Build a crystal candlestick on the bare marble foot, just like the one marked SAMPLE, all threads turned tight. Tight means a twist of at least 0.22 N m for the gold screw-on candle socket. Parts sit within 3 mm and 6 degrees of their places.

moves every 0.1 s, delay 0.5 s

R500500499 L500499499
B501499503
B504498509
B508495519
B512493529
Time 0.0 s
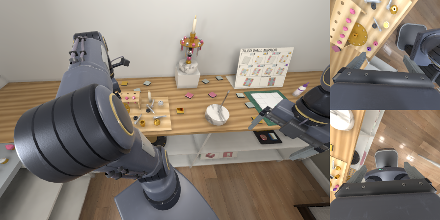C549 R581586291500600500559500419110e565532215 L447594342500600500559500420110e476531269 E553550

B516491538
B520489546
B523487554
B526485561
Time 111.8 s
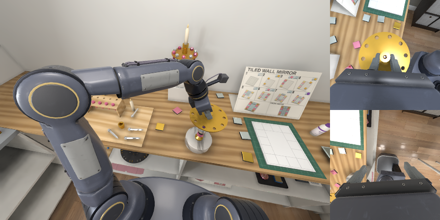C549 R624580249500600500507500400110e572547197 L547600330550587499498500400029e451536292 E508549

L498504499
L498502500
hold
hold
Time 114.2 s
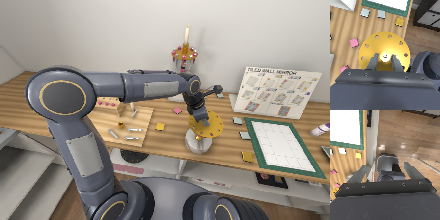C549 R624580249500600500507500400110e572547197 L547611331549587499499500400038e452537295 E508549

L477469505500492502500
L466485508500489504500
L457504510499486506500
L448520512498483507500
L440527514498480507500
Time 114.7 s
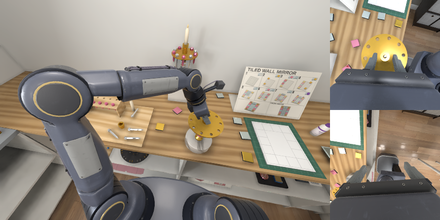C549 R624580249500600500507500400110e572547197 L545602331549587501500500400048e450536292 E508549

L437529514498479508500
L436529513497479508500
L437529513496480507500
L436530513496479507500
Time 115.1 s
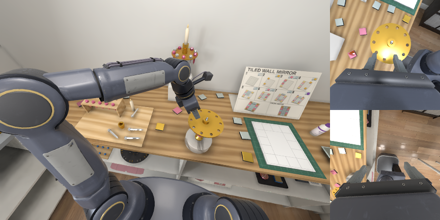C549 R624580249500600500507500400110e572547197 L527602335541591509521500402048e442534284 E508549

L434530513495478508500
L437528512495479507500
L437529512494479506500
L437530512494479506500
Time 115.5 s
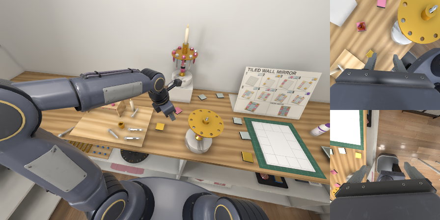C549 R624580249500600500507500400110e572547197 L500615342527595515550499414048e434534278 E508549

L436530512493479506500
L438529512493479505500
L441527511493480504500
L444525510494482503500
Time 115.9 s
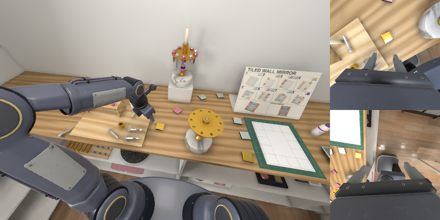C549 R624580249500600500507500400110e572547197 L469630348511599513578499438048e432534279 E508549

L457519507495486502500
L473512504497491501500
L487506502499495501500
hold
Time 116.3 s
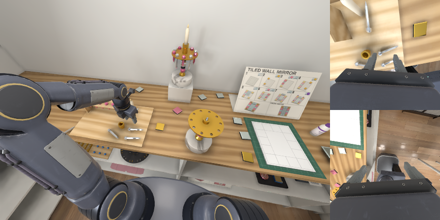C549 R624580249500600500507500400110e572547197 L446641352503600505592500461048e432537287 E508549

hold
hold
hold
hold
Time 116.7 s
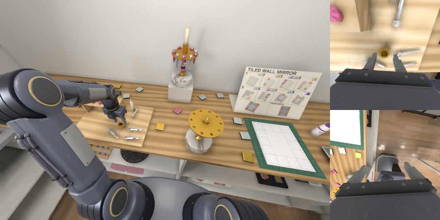C549 R624580249500600500507500400110e572547197 L432647355501600500597499476048e432540294 E508549

hold
L501499499
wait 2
L500500500
hold
L500505499e504501504
